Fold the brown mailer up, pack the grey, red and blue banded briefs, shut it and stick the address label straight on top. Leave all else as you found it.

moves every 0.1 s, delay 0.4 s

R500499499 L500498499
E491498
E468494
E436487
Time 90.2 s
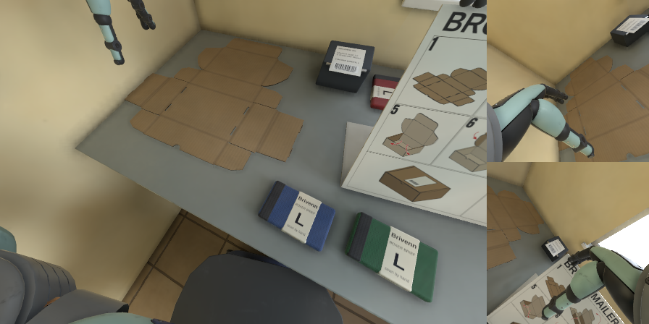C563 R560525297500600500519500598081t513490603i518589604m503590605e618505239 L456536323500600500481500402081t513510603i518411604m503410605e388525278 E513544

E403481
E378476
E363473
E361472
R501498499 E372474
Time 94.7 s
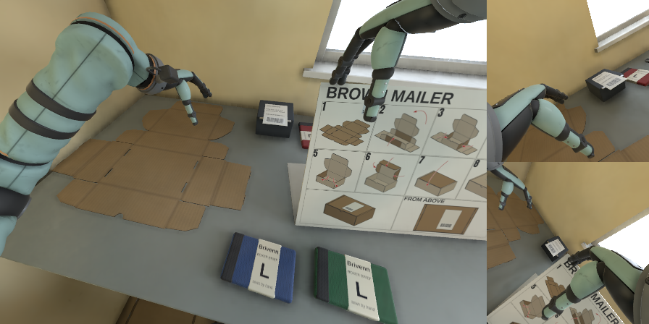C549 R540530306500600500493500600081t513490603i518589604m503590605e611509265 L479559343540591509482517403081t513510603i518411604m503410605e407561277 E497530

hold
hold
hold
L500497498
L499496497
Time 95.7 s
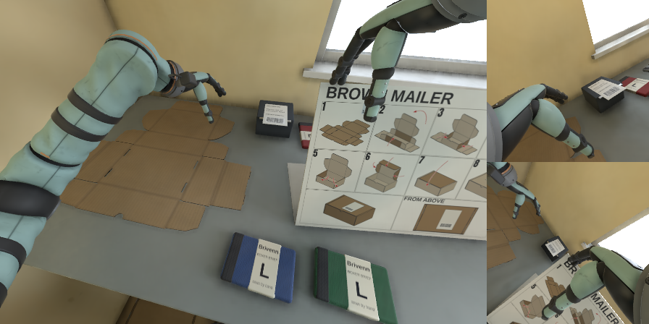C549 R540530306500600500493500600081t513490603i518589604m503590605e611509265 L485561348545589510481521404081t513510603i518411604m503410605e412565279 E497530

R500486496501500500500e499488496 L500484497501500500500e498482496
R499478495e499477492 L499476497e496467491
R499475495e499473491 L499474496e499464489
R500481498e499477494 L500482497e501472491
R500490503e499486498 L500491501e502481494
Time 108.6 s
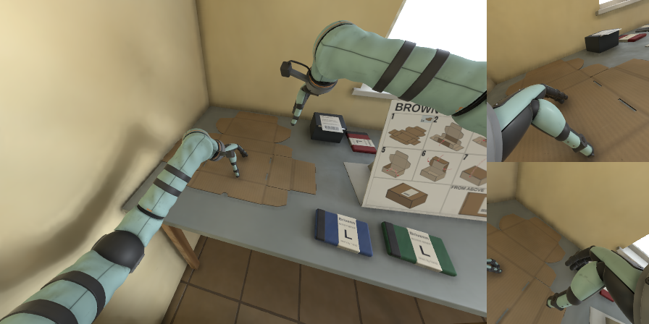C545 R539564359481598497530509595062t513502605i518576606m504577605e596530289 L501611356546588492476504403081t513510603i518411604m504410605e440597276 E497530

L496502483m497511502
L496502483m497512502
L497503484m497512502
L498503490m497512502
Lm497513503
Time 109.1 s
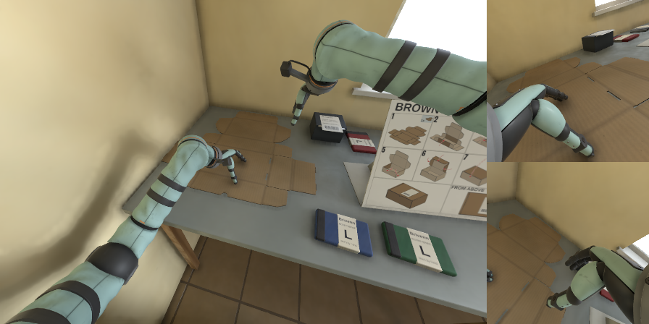C545 R539564359481598497529509595062t513502605i518576606m504577605e596529289 L499611348547588492476504403081t513510603i518411604m505404604e436602271 E497530

L499503498497500501500m497513503
Lm497514503
hold
Lm497515502
R499498499 Lm497516502e514505497
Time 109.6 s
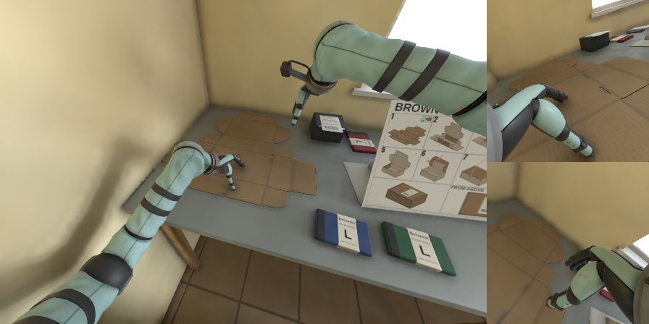C545 R539564359481598497530509595062t513502605i518576606m504577605e596530289 L498611343547588492475504403081t513510603i518411604m504407604e434605268 E497530

Le526510493
Lm496514502e531510492
Le528507493
hold
Lm497511502
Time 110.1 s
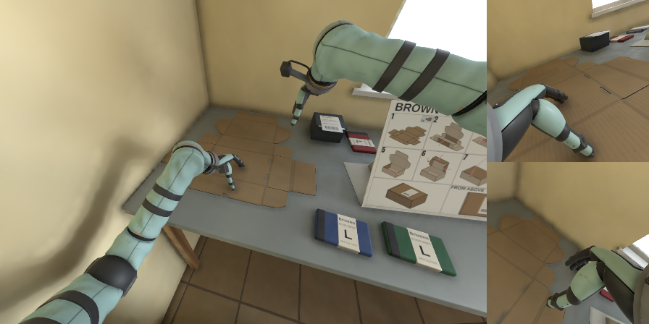C545 R538564359481598497529509595062t513502605i518576606m504577605e596529289 L498611343547588492475504403081t513510603i518411604m504410605e436606267 E497530

hold
hold
Lm497511502
L500503497496501498500m497510502
L501499493495502492500e492500500
L502494490494503487500e485501499
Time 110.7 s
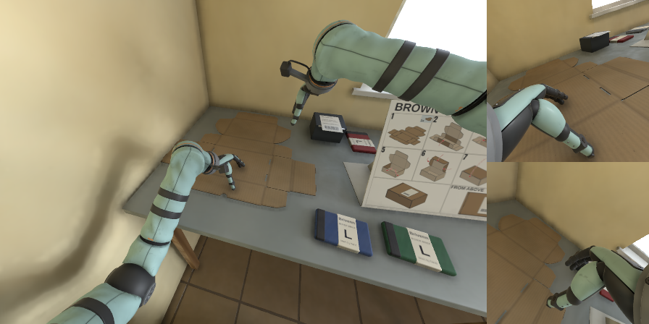C545 R538564359481598497530509595062t513502605i518576606m504577605e596530289 L498611343547588492475504403081t513511603i518411604m503412605e446610265 E497530

L502491489494504484500m499508502e483500499
L502488489494504483500m501500500e483500499
L501487488495504484500m502492499e484500498
L501489490496503486500m502491498e487500498
Lm502493498
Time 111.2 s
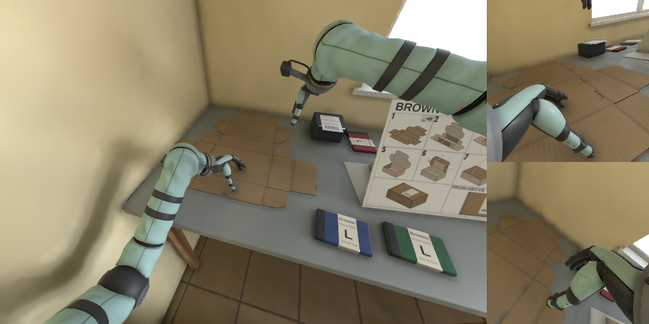C545 R538564359481598497529509595062t513502605i518576606m504577605e596529289 L499609339558580486473503404081t513511603i518411604m501420607e442610263 E497530

Lm501496499
hold
hold
hold
hold
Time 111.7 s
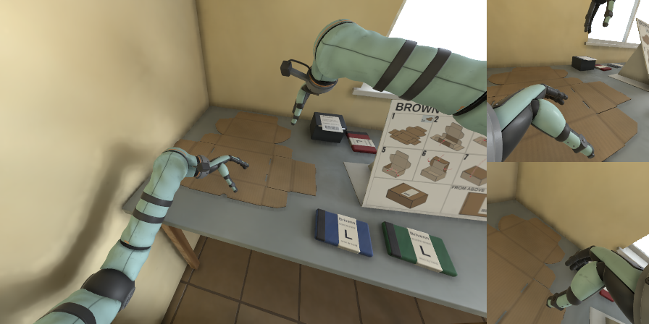C545 R539564359481598497529509595062t513502605i518576606m504577605e597529289 L500604335573565479469504405081t513511603i518411604m503412605e435611262 E497530

L500499498
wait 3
Rt500499500i500502500m500497500
Rt500496500i498506500m500482494
Rt500491499i497510499m500468480
Rt500490499i496510498m501467468
Rt500492498m502479468
Ri498503499
hold
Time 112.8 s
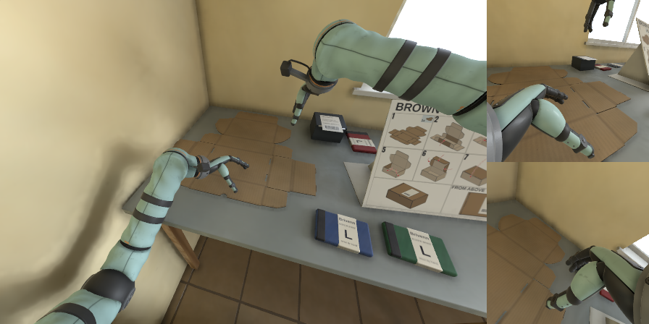C545 R538564359481598497530509595060t513499605i517581606m503564602e596529289 L500604335573565479469504405081t513511603i518411604m503410605e435611262 E497530

Rt501499500m500499495
Rt500501501i500498501m500500496
R500503503499500500500
R500509508t499505501
R499513510499500501500t500502500i500499500
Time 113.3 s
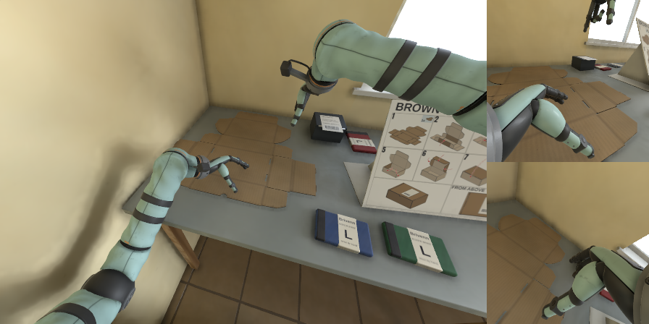C545 R539564359481598497530509595060t513490603i513589604m505536566e596529289 L500604335573565479469504405081t513511603i518411604m503410605e435611262 E497530

R500513511t500514503i500486503m500500498
R500512511499501500500t500503500i500498500m501500500
R500512510t500504501i500496501
R500512510t500513500i500487501m500500499
R500512511500501500500t500499498i500498497m499500500
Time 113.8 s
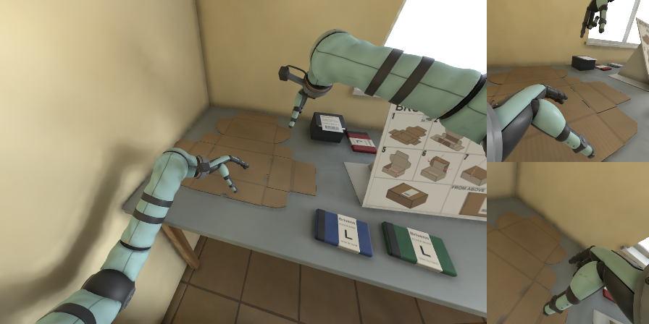C545 R539569363480598495529511595055t513494604i513586605m505537562e595532290 L500605335573565479469504405081t513511603i518411604m503410605e435611262 E497530

R499513511499501501500t500499495i500501495
R500513511t500497493i500504493m500500501
R500512510t500501493i500499493
R500512510499501500500t500503494i500497494
R499513511t500504493i500496494
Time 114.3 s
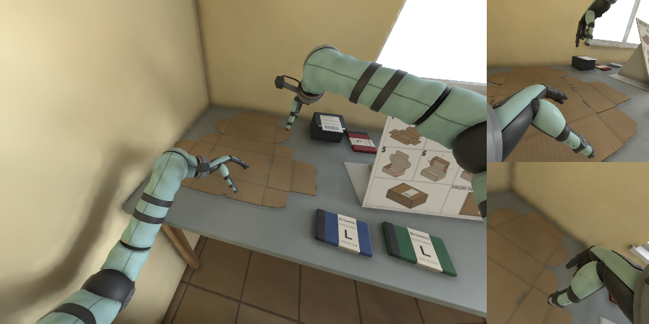C545 R538576370480598493531513594039t513504605i513574605m505536562e590536293 L500604335573565479469504405081t513511603i518411604m503410605e435611262 E497530

R500514511t500505499i500496500
R500517511500501500500t500500499i500500499
R500523511499501501500t500504496i500496496
R501535510t500503495i500497495
R501546508i500497497
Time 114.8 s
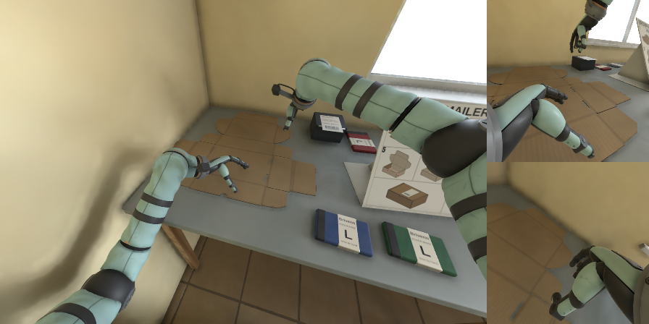C545 R538585376479597491532515594035t513506594i513572595m505536562e584541296 L500604335573565479469504405081t513511603i518411604m503410605e435611261 E497530

R501535503t500504499i500497499
R500513499t500501500i499500500
R500500498i500501500
Rt500499500i500501500
hold
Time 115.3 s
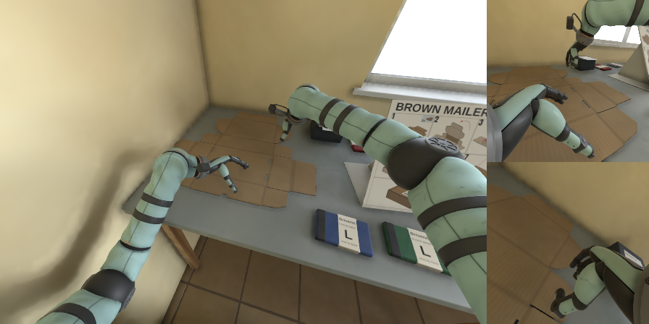C545 R539604382478597490532517593028t513511591i513567591m505537562e577553298 L501605335573565479469504405081t513511603i518411604m503410605e435611261 E497530

R500504498
R500510498
R500512499
R500513498501500500500
R500513498
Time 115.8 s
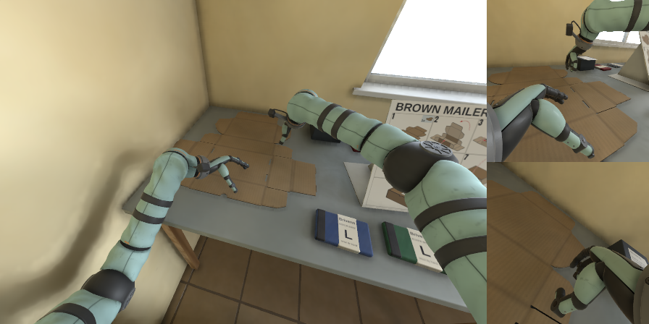C545 R539606383478597491532516593028t513511591i513568591m505537562e577554298 L500605335573565479469504405081t513511603i518411604m503410605e435611261 E497530

R500512498
R500508498
hold
hold
hold
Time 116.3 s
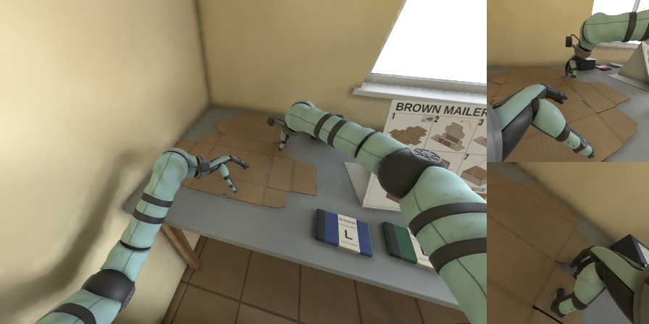C545 R539613383478597491532516593028t513511591i513568591m505537562e576557298 L500604335573565479469504405081t513511603i518411604m503410605e435611261 E497530

hold
hold
R500498497
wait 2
R499498493
R497498488e506496499
R496498486e507495499
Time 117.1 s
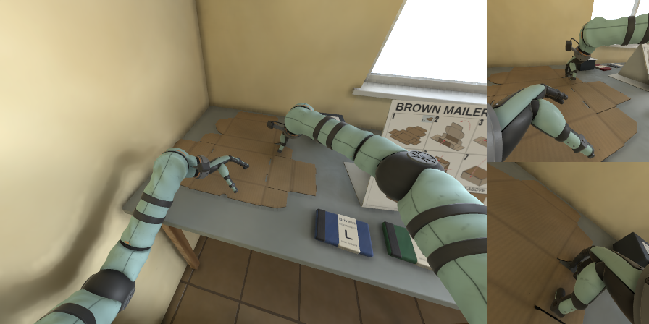C545 R539615383478597491532516593028t513511591i513567591m505537562e576559298 L501605335573565479469504405081t513511603i518411604m503410605e435611261 E497530

R496498486500501500500i500500501e506498499
R496499486
R496499487
R497499486i500499500
R496499486
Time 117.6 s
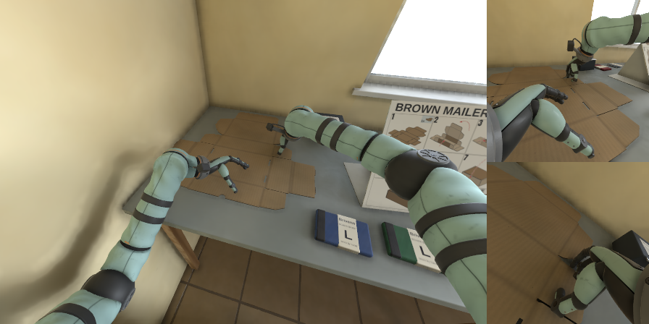C545 R538615379478597492532515593028t513511591i513568591m505537562e580557297 L500605335573565479469504405081t513511603i518411604m503410605e435611261 E497530

R496499486
R496498488499500500500
R498492494i500499500
R500486500
R500489501
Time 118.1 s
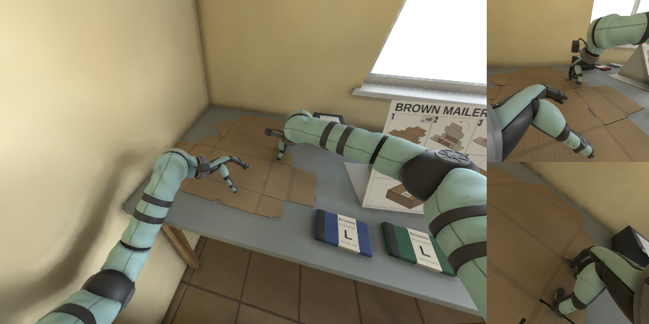C545 R536615372478597492533515593028t513511591i513568591m505537562e585556296 L500605335573565479469504405081t513511603i518411604m503410605e435611262 E497530

hold
hold
hold
R502498499 L501498499500501499500 B500500501
R506498499 L504498500 B499501503
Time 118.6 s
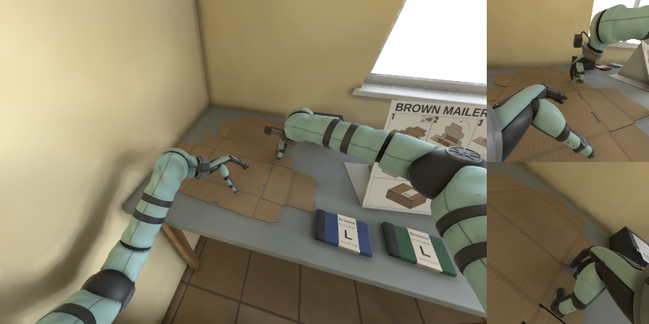C545 R536612370478597491533516593028t513511591i513568592m505537562e587554296 L500605335573565479469504405081t513511603i518411604m503410605e435611262 E497530

R510498500500501500500 L509499502500501500500 B497503506
R514498500500502499500 L513498503500502500500 B496504509
R519497499500503499500 L516497503500503500500 B495504513
R524498500500503500500 L519498504500503500500 B494505516
R527498501500503500500 L523498506501503500500 B493507517
R529498501500504500500 L525499506501503500500 B493507519
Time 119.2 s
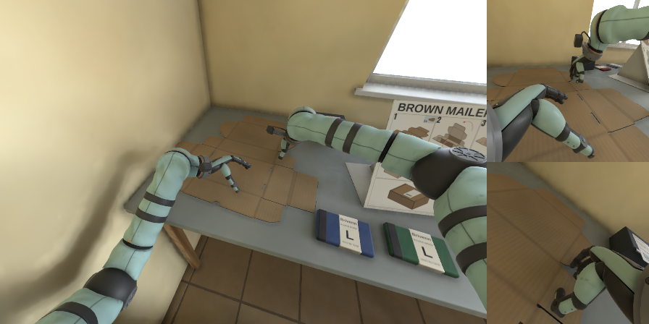C545 R538612370478597491534516593028t513511591i513568592m505537562e588554295 L502605336573564477468504405081t513511603i518411604m503410605e436610262 E497530

R531498500500505500500 L527499505500504500500 B492507521
R533498499500504500500 L529498506500504500500 B492508522
R534498498501504500500 L529497505501504500500 B492508522
R533498498501504499500 L528497504501503500500 B491508521
R532498498500504499500e510497494 L528498504500503500500 B491508520
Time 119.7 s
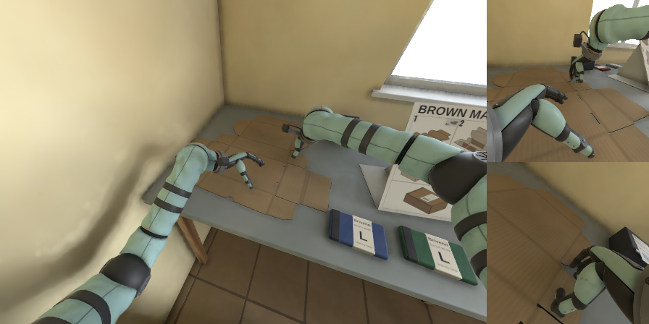C545 R552611372478597492539516590028t513511591i513568592m505537562e595554292 L514605339572564473462504408081t513511603i518411604m503410605e444606268 E497530

R530497497500504500500 L526498503500503500500 B492507520
R526498497500504500500 L523498502500503500500 B493507518
R523498498500503500500 L521498502501503500500 B494506516
R520498497500502500500 L516498501501502500500 B495505513
R515499497500502500500 L513498500500501500500 B496504510
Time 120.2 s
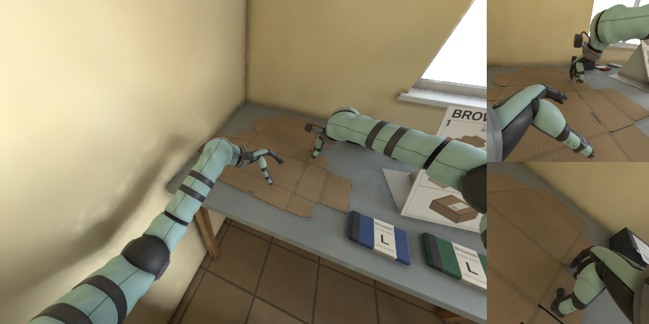C545 R571611372478597495547515587028t513511591i513568592m505537562e604552287 L531605343569564467454503411081t513511603i518411604m503410605e455598274 E497530

R510498498 L509498500500501500500 B497503507
R505498498 L504498499 B499501504
hold
hold
L499498499
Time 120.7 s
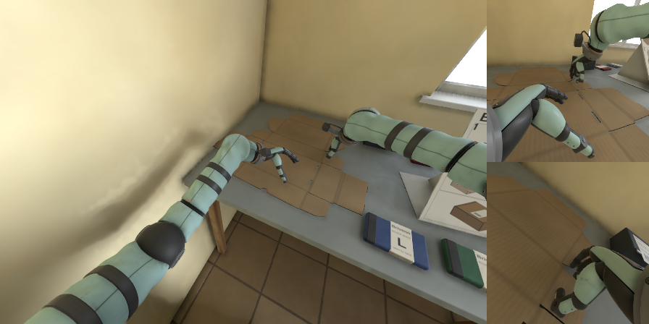C545 R584611371477597496551516584028t513511591i513568592m505537562e608552283 L542604344567564463450503414081t513511603i518411604m503410605e463590278 E497530

hold
hold
hold
R499498499
hold
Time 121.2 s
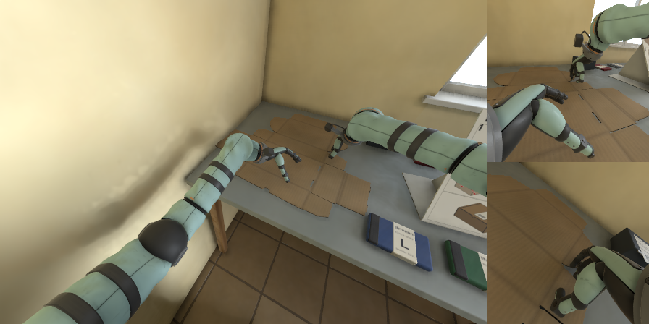C545 R584611371477597496551516584028t513511591i513568592m505537562e609552283 L543604344567564463449503414081t513511603i518411604m503410605e464589278 E497530

hold
Lm500501500
Li499500500m500510501
Li497500500m500537490
Li496500500m501549469
Li496500500m502536462
Lm501516471
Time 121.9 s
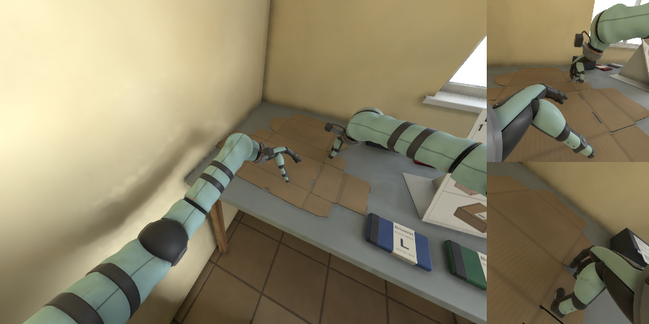C545 R584611371477597496551516584028t513511591i513568592m505537562e609552283 L543604344567564463449503414081t513511603i518411604m503411605e464589278 E497530

hold
Lm500502494
Lm500500496
R501498498500501500500 L498501498500501500500
R504498497498504501500 L495507497501504499500e497496503
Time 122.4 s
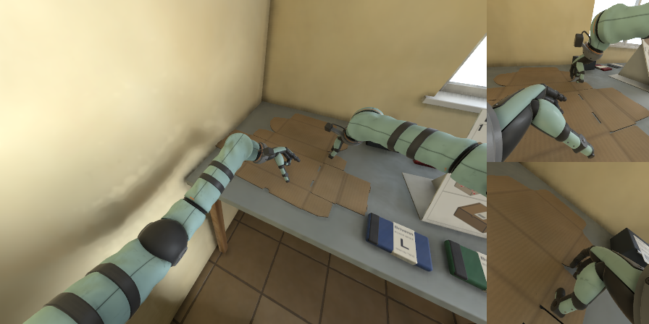C545 R584611371477597496551516584028t513511591i513568592m505537562e609552283 L543604344567564463449503414061t513511603i513412604m505463567e464589278 E497530

R507498495497506502500 L493511496502506499500e494495505
R508498495498507502500 L492512496502507499500e496494505
R507498496498506501500 L493510497501506499500e498493505
hold
L498499498
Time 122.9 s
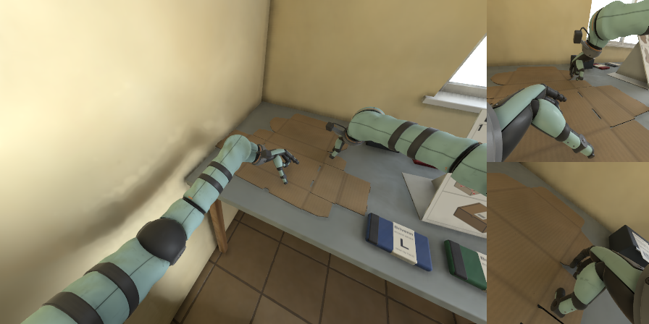C545 R586611370476597495555518582028t513511591i513568592m505537562e609552283 L541607344566564461446505416061t513511603i513412604m505463563e463589278 E497530

hold
hold
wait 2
R498497499
L498497498
R499498499
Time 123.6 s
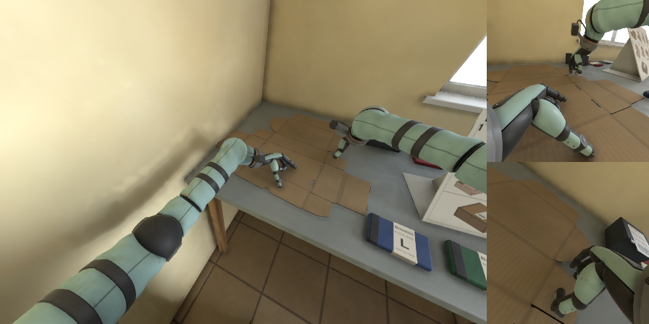C545 R588611369474596494559521578028t513511591i513568592m505537562e609551283 L540611343564564458441506420061t513511603i513412604m505463562e461588280 E497530

hold
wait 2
L499501498
L499504498
L499505498
L499506498
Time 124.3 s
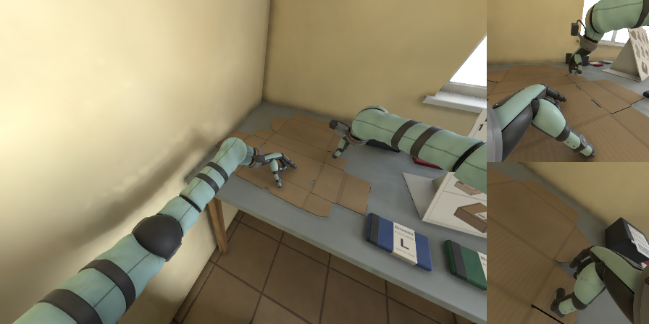C545 R588611370474596494559521578028t513511591i513568592m505537562e609551283 L539611343564564458441506420061t513511603i513412604m505463562e461588279 E497530

L499507497t494499500
L500508497t491498500
L500509497
L501510496
Lt484497500
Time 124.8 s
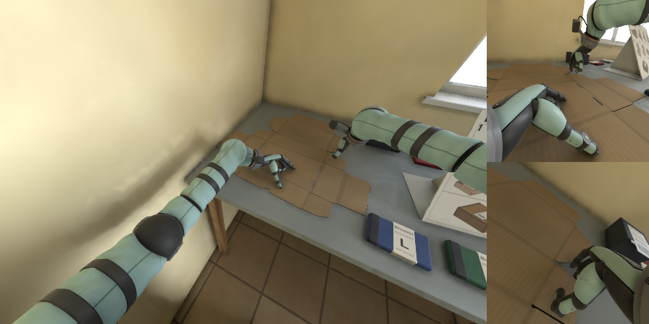C545 R588611370474596494559521578028t513511591i513568592m505537562e609551283 L539613344564564457441505420062t520512603i513412604m505463562e462587280 E497530

Lt482497500i497499499
Lt480496500
Lt478496500i496499499
L501509496t477495500
L501512496t476495499i495498499
R499500500 L501513497t476495499
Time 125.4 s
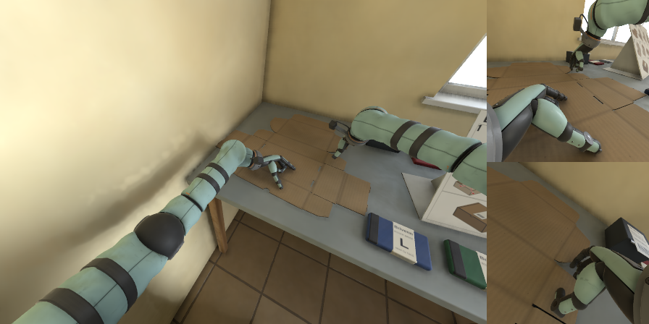C545 R588611370474596494559521578028t513511591i513568592m505537562e609551284 L539614344564563457441505420063t523512603i515412604m505463562e463587281 E497530

R500506500 Lt474494499
R501511500500500501500 L501514497t471494498i494499499
R501507499 Lt470494498
R500502499 Li493499499
R498500498
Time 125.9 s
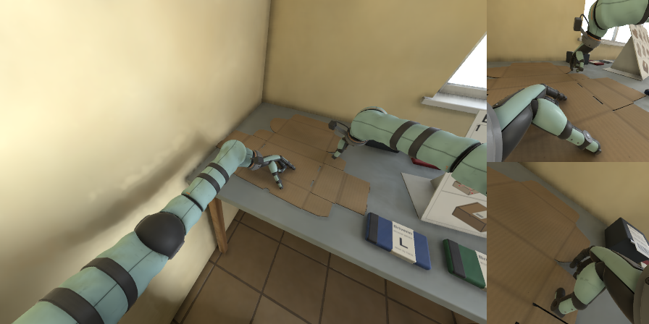C545 R588612371474596494559520578028t513511591i513568592m505537562e609552285 L539614345564563457441505420063t523512603i515411604m505463562e463587282 E497530

R497499497 Lt469493497
R497499496 Lt468493497i492500499
R497500497 Lt467493497
R498500498 Lt470493497
Ri501495500 Li492499498
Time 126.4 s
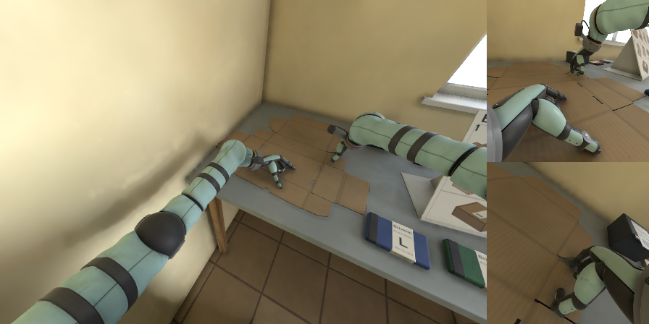C545 R588614369473596495559521578029t513511591i513569592m505537562e610553284 L539614345565563457441505419062t522512603i515411604m505463562e463586282 E497530

Lt469492497
Ri500493499 Lt467491496
R499499500500500500500i500492499
R498494499502500499500i500491499 Li492500499
R498488497503500498500 Lt468491497
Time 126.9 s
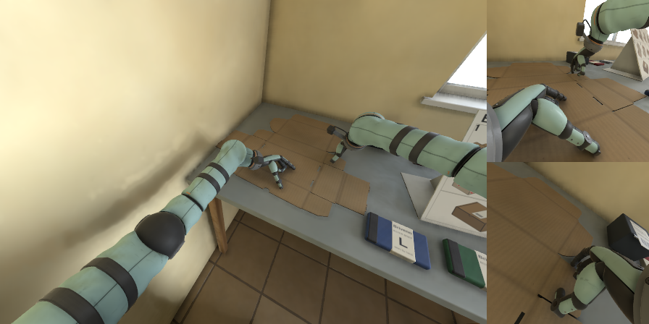C545 R587614368474596495559520578030t513511591i513572592m505537562e611553284 L539613345565563457441505419063t521512603i514411604m505463562e463587282 E497530

R497486497503500497500i501489498 L500515497
R497486496504500497500 L500514497t469490497
R496486495504500497500i501487497
R495487493504500497500 Lt470490498
R494488493504500496500i500498500 Lt470489498
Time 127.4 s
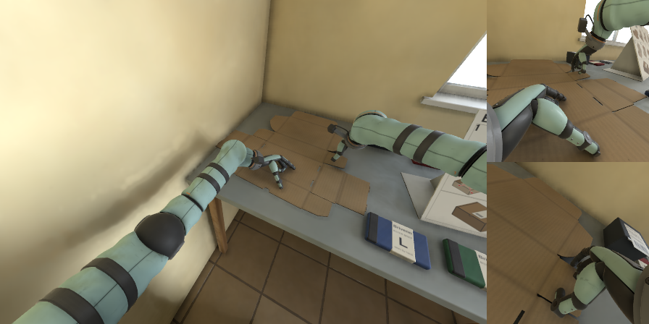C545 R587610368476597498559516579031t513511591i513573592m505537562e612551282 L540613345565563457441505419063t521513603i513411604m505463562e463587282 E497530

R495490493503500496500i499505502 Lt471490498i493501499
R494491493503500497500i499506502 Lt473490498
R494491492503500498500 Lt472490498
R494492491503500498500i500502500
R494494492502500498500 Lt471489498i494502500
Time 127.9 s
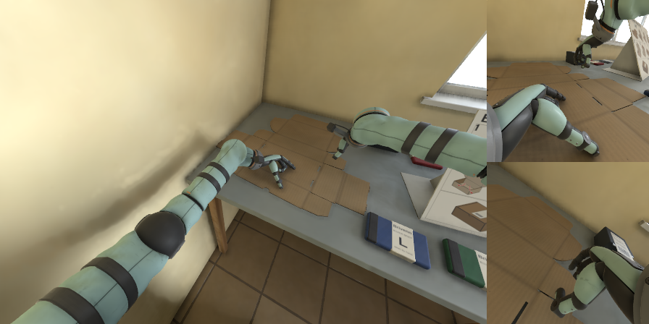C545 R585604365482598506560506580025t513511591i514562590m505537562e615547280 L540613345564563457441505420063t520512603i512410603m505463562e463586282 E497530

Li494503500
R499499500
hold
hold
Li495504500
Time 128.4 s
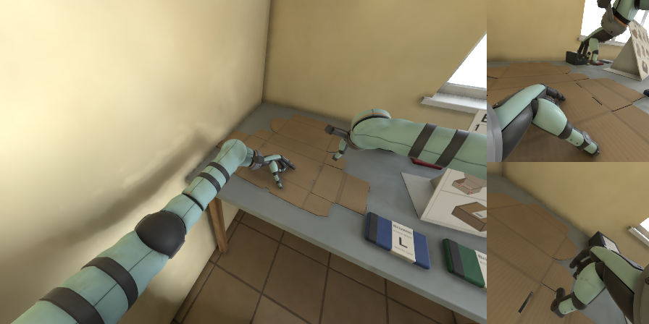C545 R582599360486598512560499580028t513511591i513567592m505537562e618544277 L540613345564563456441505420063t520512603i512410603m505463562e463586282 E497530

hold
R500502503
R500503504 Lt471488498i495505500
Li495507501
Li496508502
R501500501 Lt472487499i496510503
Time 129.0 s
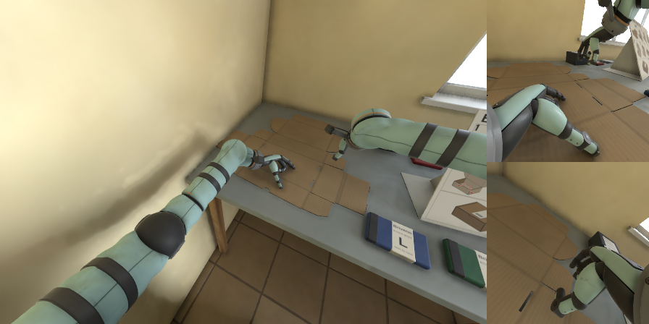C545 R582599360486598512560499580028t513511591i513567592m505537562e618544277 L540613345564563457441505419064t520512603i512410603m505463562e463586282 E497530

Li496512503
Li496514503
Li497515503
Lt474487500i497516503
R502500504499501501500 Lt473486500
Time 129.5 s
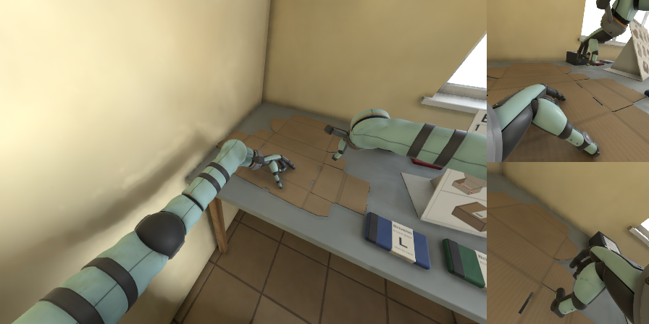C545 R582600360486598512560499580028t513511591i513567592m505537562e617545277 L540613345565563457441505419064t520513603i513410603m505463562e463587282 E497530

R508499513495501503500 Li496516503
R514503522491500506500 Lt472485500
R517516526488500509500 Lt471485500
R516525524489500508500 Lt471484500
R508517514495500505500
Lt470483500
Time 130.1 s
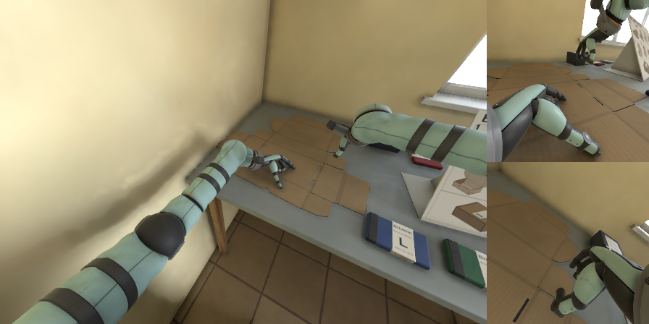C545 R584600364483598506561505579028t513511591i513567592m505537562e616545278 L540613345565563458441506419064t521513602i513411604m505463562e463587282 E497530

Lt469482499
hold
R500503501
R500511501499500500500 L499515497t469481499
R500517500 Lt471481499
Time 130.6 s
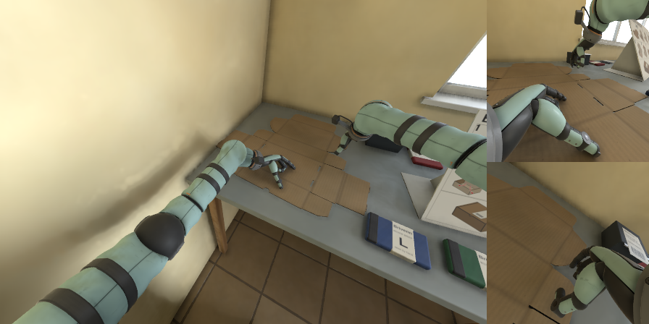C545 R589607371474596495559521578028t513511591i513567592m505537562e609551285 L540613345565563458442506419064t521513602i513411604m505463562e463587281 E497530

R500517500
R500514500
R499507500e498500501
R499502499 Lt472480500
R498501498
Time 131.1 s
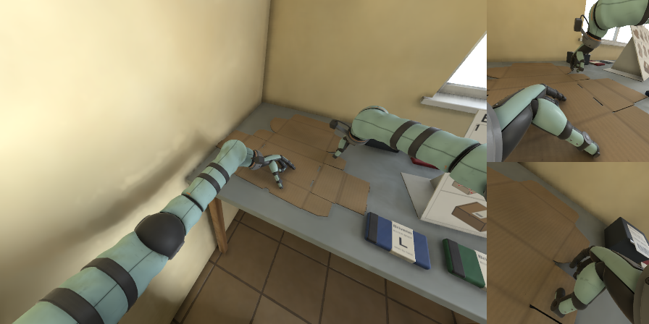C545 R589612371474596494559521578028t513511591i513567592m505537562e609553285 L540613345565563457442505419064t520513603i513411604m505463562e463587282 E497530

R497501497 Lt472480500
R496501496 Lt473480500
R497501497i500501500
R498501498 Lt473480500
Lt474480501i495516503
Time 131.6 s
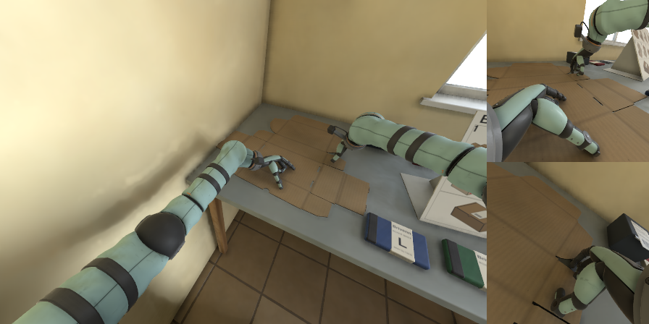C545 R588615370474596494559521578028t513511591i513567591m505537562e609553285 L540614345565563457441505419063t521513603i513411604m505463562e463587282 E497530

hold
Ri499497500
R499499500500500499500 Lt475481501
R499494499501500498500i500496501
R498489499503500498500i500496500 Li495516502
R498486498504500497500i500494500
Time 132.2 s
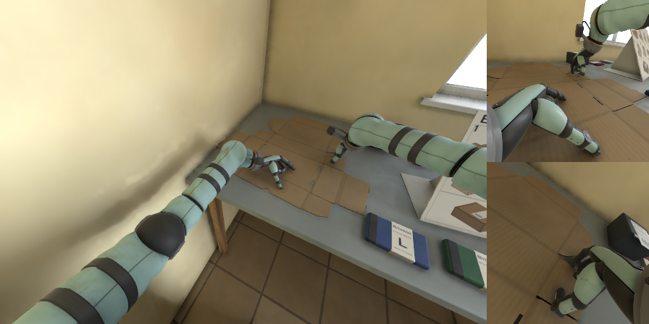C545 R587615369474596494559521578029t513511591i513570591m505537562e610553284 L540614345565563457441506419063t521512603i513411604m505463562e463587282 E497530

R497486497504500497500i500494499
R496486495504500497500i500493499
R495486494504500497500i500497499
R495488494504500497500i500501500
R495490494503500497500i500502500
